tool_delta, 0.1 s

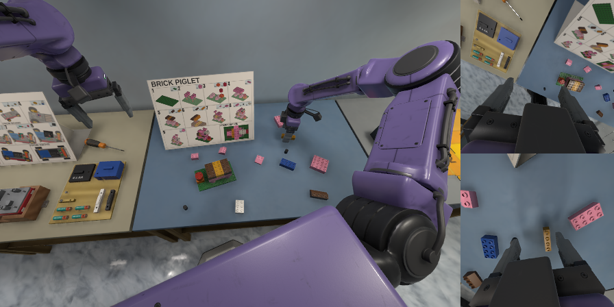R 252 633 515, 0 100 0, 16 0 99, 73. L -330 355 346, 0 100 0, 92 0 38, 94. Base. Camera 694, 0 84 54, 100 0 0

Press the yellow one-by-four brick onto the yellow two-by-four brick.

R474521514500500504500 L500499500 B500500500
